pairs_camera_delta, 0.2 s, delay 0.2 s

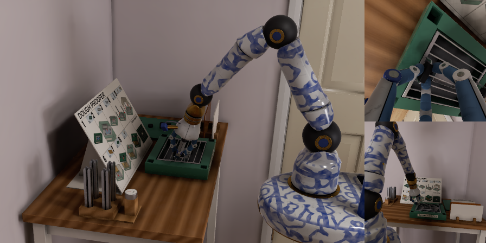R -12 111 1604, -29 78 55, 18 -52 83, 16, tips 0 -10 147, 14 12 149, -16 11 148. Base. Camera 767, 4 -93 -36

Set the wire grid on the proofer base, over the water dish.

position x=+0 y=+5 z=+2 rotation rx=+0.3 ry=+0.0 rz=+0.0 grip=-15 thumb thumb_x=+0 thumb_y=+22 thumb_z=-13 index index_x=-10 index_y=-21 index_z=-9 middle middle_x=+11 middle_y=-19 middle_z=-9 | base forward=+0 left=+0 turn_left=+0.0
